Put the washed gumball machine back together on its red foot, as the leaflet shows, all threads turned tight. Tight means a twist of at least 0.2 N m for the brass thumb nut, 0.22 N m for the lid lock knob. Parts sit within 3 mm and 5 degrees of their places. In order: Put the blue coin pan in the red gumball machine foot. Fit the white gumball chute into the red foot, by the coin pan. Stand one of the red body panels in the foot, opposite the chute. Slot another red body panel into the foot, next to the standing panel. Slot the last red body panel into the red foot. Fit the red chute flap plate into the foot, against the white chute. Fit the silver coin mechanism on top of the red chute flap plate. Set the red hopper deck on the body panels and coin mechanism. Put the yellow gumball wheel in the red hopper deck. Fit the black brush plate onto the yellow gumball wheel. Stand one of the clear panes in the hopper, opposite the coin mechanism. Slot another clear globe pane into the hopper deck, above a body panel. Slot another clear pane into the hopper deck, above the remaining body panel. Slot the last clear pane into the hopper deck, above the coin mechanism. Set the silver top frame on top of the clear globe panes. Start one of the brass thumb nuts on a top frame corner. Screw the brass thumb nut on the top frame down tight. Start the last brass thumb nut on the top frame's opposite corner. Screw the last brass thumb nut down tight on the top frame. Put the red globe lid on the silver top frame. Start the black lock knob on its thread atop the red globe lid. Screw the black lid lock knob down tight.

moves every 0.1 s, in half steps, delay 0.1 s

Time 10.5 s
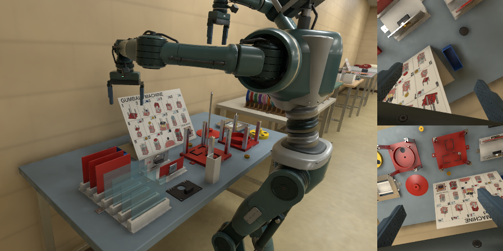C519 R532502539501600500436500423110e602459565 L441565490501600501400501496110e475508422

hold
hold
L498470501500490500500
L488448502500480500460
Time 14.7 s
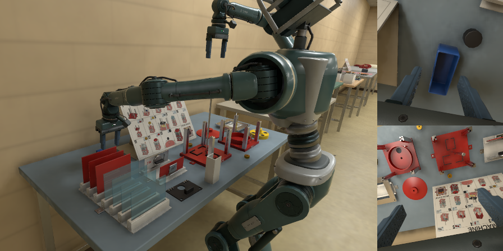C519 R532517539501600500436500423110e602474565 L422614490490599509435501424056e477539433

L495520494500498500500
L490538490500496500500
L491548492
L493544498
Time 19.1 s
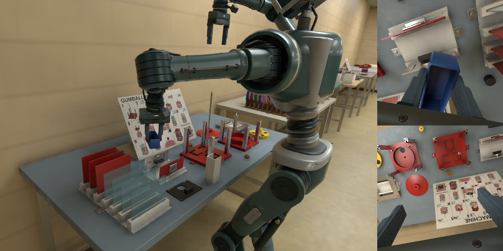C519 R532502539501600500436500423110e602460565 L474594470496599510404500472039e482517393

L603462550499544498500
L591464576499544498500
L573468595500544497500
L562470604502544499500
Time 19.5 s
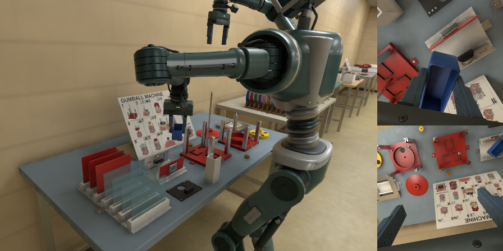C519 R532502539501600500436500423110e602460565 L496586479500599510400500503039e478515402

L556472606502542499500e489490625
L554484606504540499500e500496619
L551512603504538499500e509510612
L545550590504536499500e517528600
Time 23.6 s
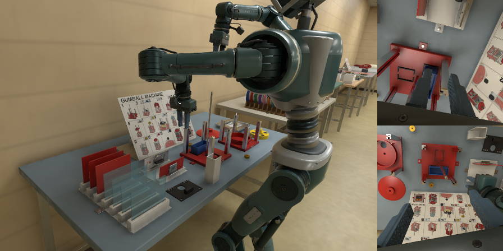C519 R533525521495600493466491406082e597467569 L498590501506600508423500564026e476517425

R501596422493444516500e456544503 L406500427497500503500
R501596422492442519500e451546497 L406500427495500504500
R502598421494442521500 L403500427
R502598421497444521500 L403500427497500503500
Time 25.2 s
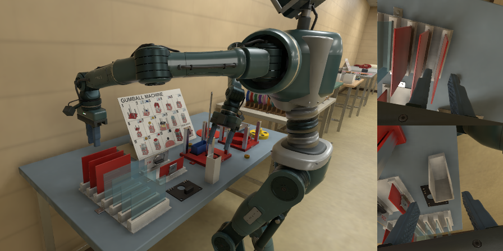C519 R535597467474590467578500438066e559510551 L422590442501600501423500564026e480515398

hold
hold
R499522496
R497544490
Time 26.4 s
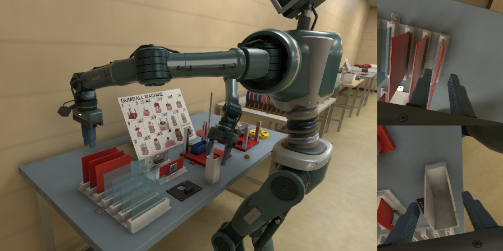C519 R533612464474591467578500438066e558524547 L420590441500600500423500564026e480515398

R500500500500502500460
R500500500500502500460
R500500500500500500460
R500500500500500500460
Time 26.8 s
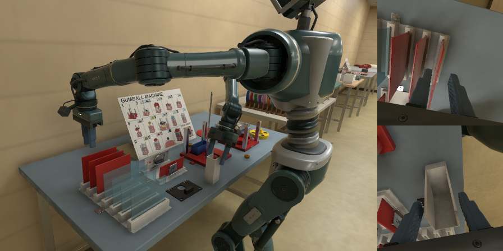C519 R533612464473591467578500437051e558524547 L420590441500600500423500564026e480515398

R500500500500500500460
R500500500500500500490
R501496502500500500490
R508480509500500500490
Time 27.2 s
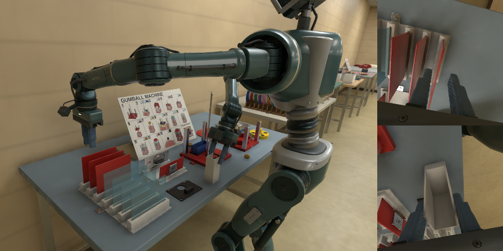C519 R533612464473591467578500437040e558524547 L420590441500600500423500564026e480515398

R518462524
R536458550
R554462575
R563470593
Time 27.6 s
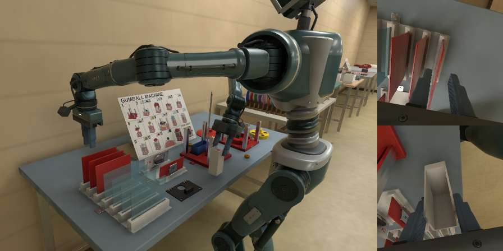C519 R539605472473591467578500437040e561519553 L420590441500600500423500564026e480515398

R561476600
R543484594503510497500
R522492577503524495500
R507498549505542491500 L499500498
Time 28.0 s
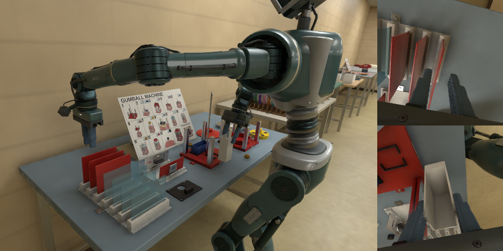C519 R550600492472591469574500433040e576511571 L420590441500600500423500564026e480515398

R499500524505556488500
R496502511504562489500
R496502508505564493500
R496500508505564496500
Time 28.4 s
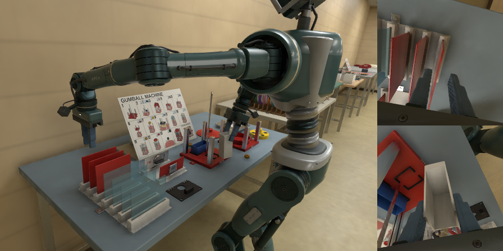C519 R550600497470594484541498409040e579515573 L420590441500600500423500564026e480515398

R498500507504564499500
R498500510503566500500e485538479
R498500510503566503500
R498500510505564506500
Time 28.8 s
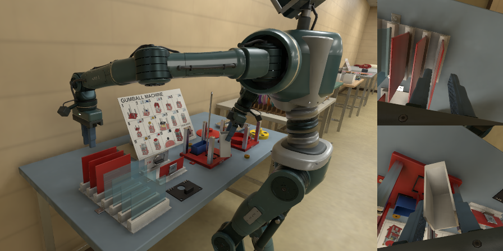C519 R549600499468595503494501400040e576525570 L420590441500600500423500564026e480515398

R498500507505564509500
R496500508502564512500
R493500511503560513500
R475506526503542510500
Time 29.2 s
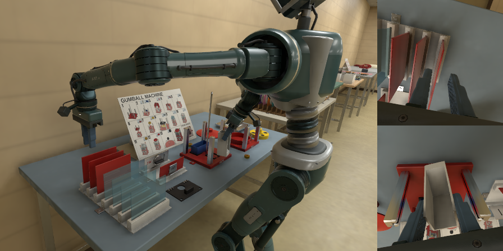C519 R548600501467592521449501414040e574534564 L420590441500600500423500564026e480515398

R455510542501524507500
R448512548
R458510537
R475504520501500502500
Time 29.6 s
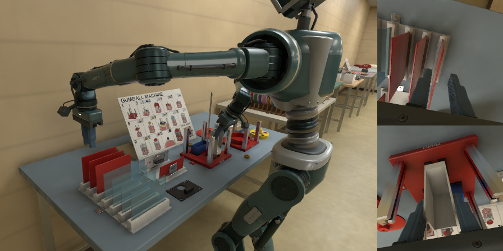C519 R540603509467591527436500423040e575535565 L420590441500600500423500564026e480515398

hold
hold
R500500500
L500504500
R503504495500500497500 L500522500
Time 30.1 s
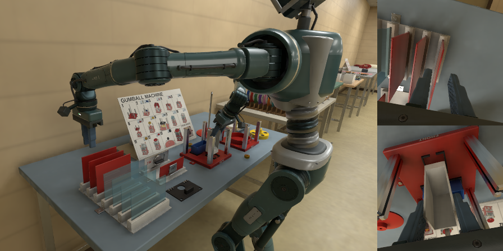C519 R538603511467590527436500423040e576534566 L420590441500600500423500564026e480515398

R506508492500502497500 L499544498
R505514493 L499554498
R503518497 L499554498
R501516502 L500546500
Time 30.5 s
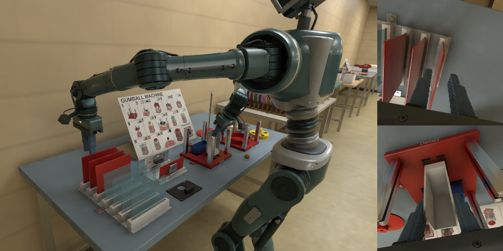C519 R538605510468591528435501424040e575535565 L420598440500600500423500564026e479518400

R500512500 L500538500
R500510500 L500522500
R500510500
R500506500
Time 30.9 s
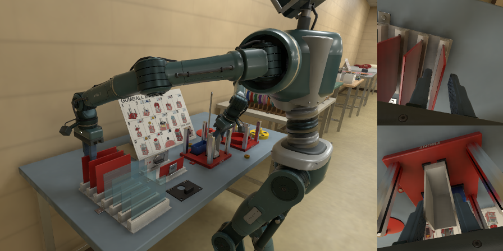C519 R539608510468591528435501424040e575536564 L420606441500600500423500564026e479522403

hold
hold
R500504500499500498526 L500500500500498500474
hold
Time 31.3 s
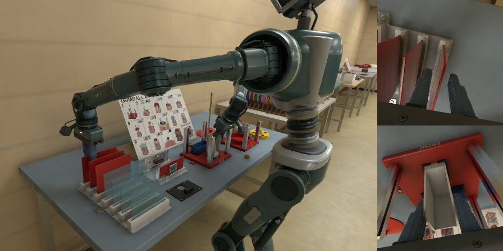C519 R539608510468591528435501424040e575537564 L420606440500600500423500564026e479522403

hold
hold
hold
hold
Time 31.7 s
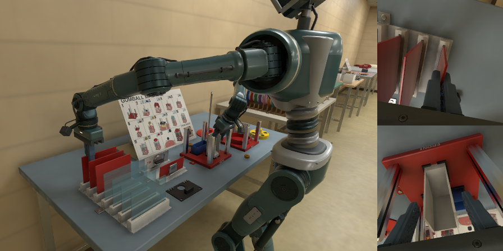C519 R539609510469591527436501424066e575537564 L420606440500600500423500563003e479522403

R500494500 L500496500
R500466500 L500474500
R503436503500502500462 L504450505
R510414512494512502500 L522438523500500500500e500464482
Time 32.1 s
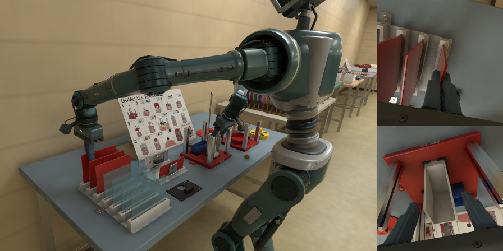C519 R538604510469591527435501424066e575535565 L420602440500600500423500564003e479521402

R520408528487524503500e534466542 L544438547
R540430558480538501500e572476562 L564448569
R556462584477548501500e608486574 L576458577
R558488595476554502500 L581464583
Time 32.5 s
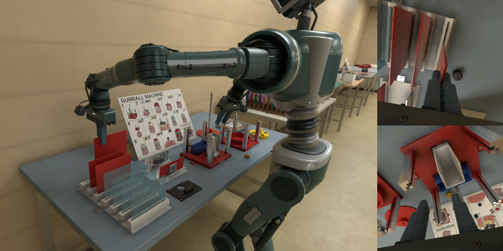C519 R545588518473593523421493439031e583528574 L430591451499600500423500563003e480514398

R553500599477556501500 L581466586
R546504597477556498500 L581468586
R542504595477556498500 L581470583
R536506594479558497500 L583468585500502497500e487486547
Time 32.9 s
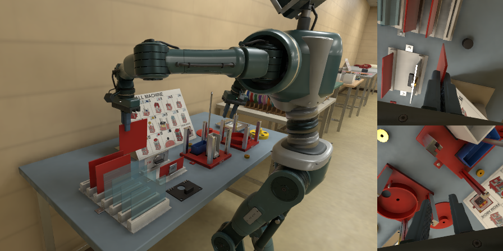C519 R555587539482597516404485478028e611526586 L448584469499600500423499563003e479512401

R533506597481558495500 L581468586e488484554
R532512598482558494500 L580468585e491484562
R532524598484558493500 L580470585e492484566
R530548590486558493500 L580468585
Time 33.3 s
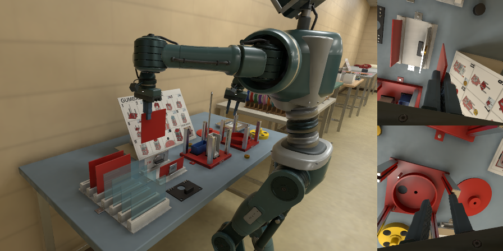C519 R562590560491599508403489523028e633523588 L465577487500600500423500564003e476509412

R525570578488554492500e523510494 L581466586
R516584554491546492500e502516496 L580468585
R510584531492536494500 L580470585500500500500
R506574513496524495500 L584472581
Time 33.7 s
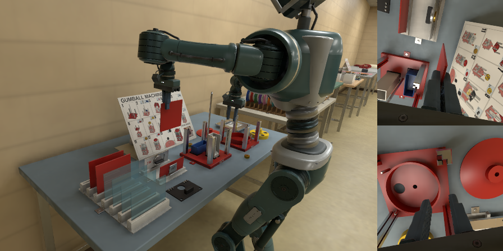C519 R567605574499600501418498557028e638525587 L482570506500600500423500564003e476505429

R502554506499512498500 L588474575
R501530502 L587484558
R500510500 L583496541
L570504522
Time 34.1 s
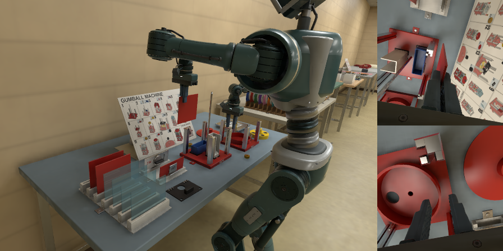C519 R568614575500600500423500564028e636530586 L500566520499600500423500564003e479504446

L554508510
L530506501
L510502500
hold
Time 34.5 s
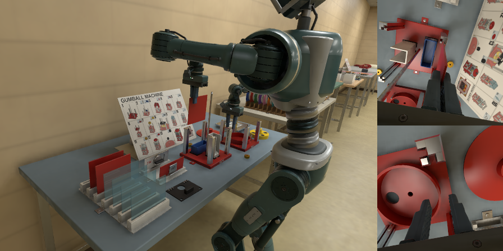C519 R568614575500600500423500564028e636530586 L510567522500600500423499564003e482505453

hold
L500502500500500497500
L497508500
L497514500
L499518498
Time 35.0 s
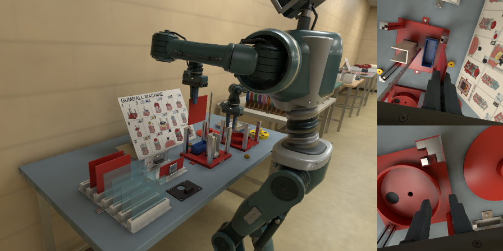C519 R568614575500600500423500564028e636530586 L510568522501600500423500564003e481505452

L500522500
L500524500e500504500
L500534500
L500546500
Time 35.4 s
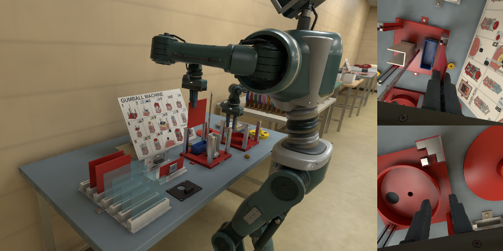C519 R568614575500600500423500564028e636530586 L510573522501600500423500564003e481507452

L500562500
L500572500
L500576500
L500574500
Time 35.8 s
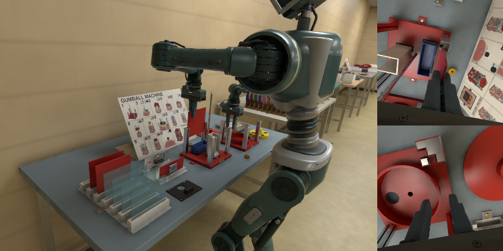C519 R568614575500600500423500564028e636530586 L510586522501600500423501564003e482514454

L500566500e508530509
L500556500
L500540500
L500526500
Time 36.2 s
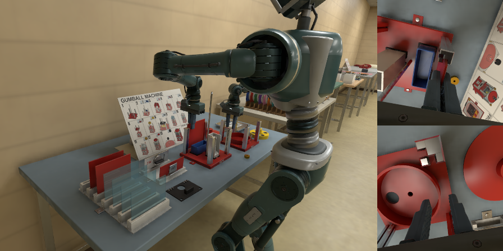C519 R568614575500600500423500564028e636530586 L510600522501600500423501564003e483521455

L500510500
hold
hold
L500502500500500500523
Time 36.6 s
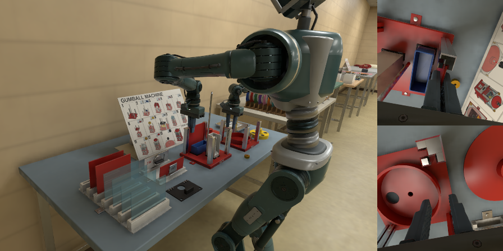C519 R568614575500600500423500564028e636530586 L510603522501600500423500564003e484523455

hold
hold
hold
hold
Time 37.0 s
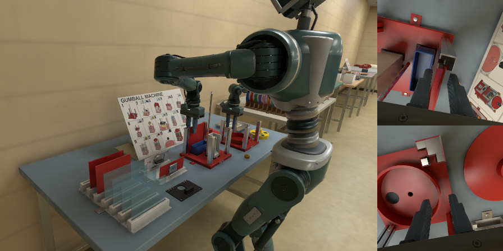C519 R568614575500600500423500564028e636530586 L510603522501600500423500564026e484523455

hold
L499482498
L497452497
L483430480
L459430451
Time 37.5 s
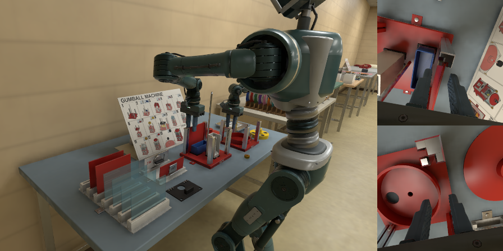C519 R568614575500600500423500564028e636530586 L509599522501600500423500564026e483521454

L436446426e469460415
L423468413e473468401
L418486410
L417496408
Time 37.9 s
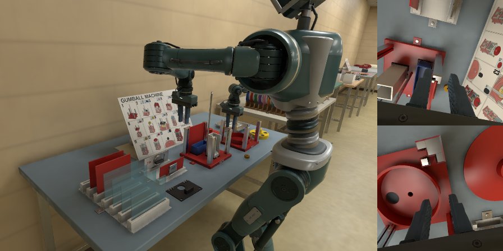C519 R568614575500600500423500564028e636530586 L497587508501600501423500564026e477513438

L415500409
L415502409
L417502408e509492407
L417500408e514492416
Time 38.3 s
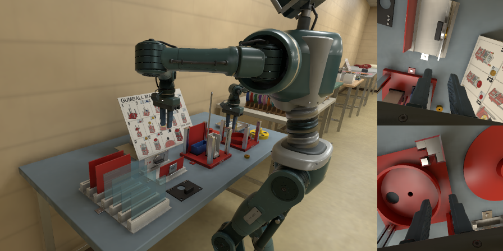C519 R568614575500600500423500564028e636530586 L479587488501600501423500564026e476512415

L415500409e518494421
L415502409500500503500e520498429
L415502409e520498439
L415500409
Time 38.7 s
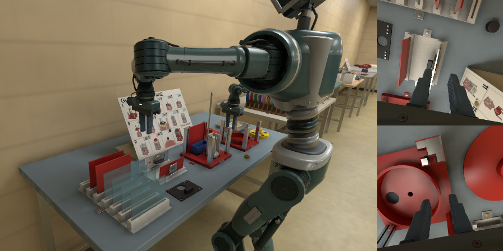C519 R568614575500600500423500564028e636530586 L461587469501600500423500564026e479511398

L415500409
L415502409
L419506411
L423514416
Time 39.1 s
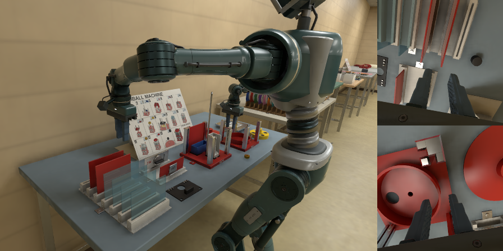C519 R568614575500600500423500564028e636530586 L443587449501600500423500564026e483512389

L436526431
L456540453e496506508
L475552476
L489558493500498503500
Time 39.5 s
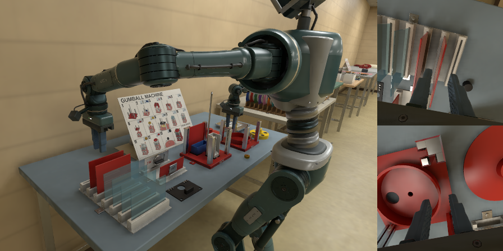C519 R568614575500600500423500564028e636530586 L430593434501600500423501564026e484513388

L499556498
L500546500
L500530500
L501514502
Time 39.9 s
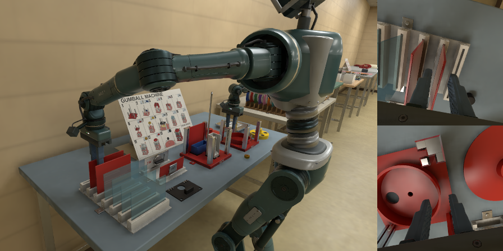C519 R568614575500600500423500564028e636530586 L429604433500600500423500563026e483517391

hold
L500500500
hold
L500500500500500500474
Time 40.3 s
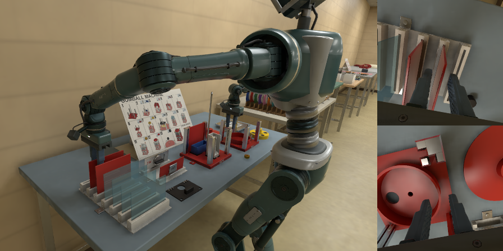C519 R568614575500600500423500564028e636530586 L429606433500600500423500564026e482518392

L500500500
hold
hold
hold
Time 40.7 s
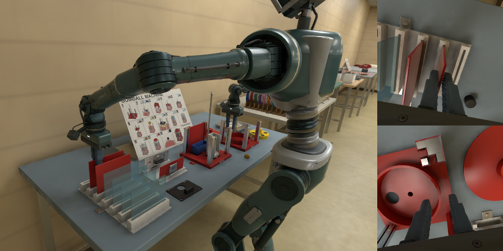C519 R568614575500600500423500564028e636530586 L429606433500600500423500564004e482518392

hold
L500486500
L500462500
L513442513500506500500
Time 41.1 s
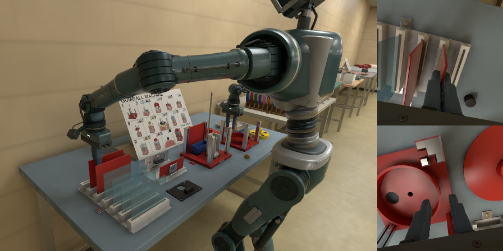C519 R568614575500600500423500564028e636530586 L429604433500600500423500564003e483518391

L538434536500516500500
L563440557500528497500
L577450571502536499500e501480494
L586460579502542499500e495482507
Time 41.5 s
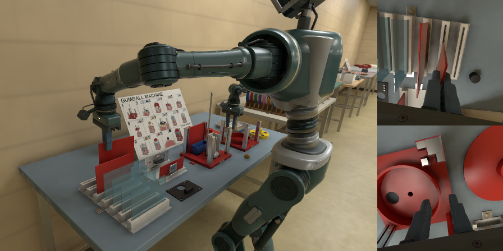C519 R568614575500600500423500564028e636530586 L438591442500600500433500574003e484513387

L590462581500548500500e493486511
L590464581499552498500e488490523
L587464581500554497500e485488535
L587464581500556497500
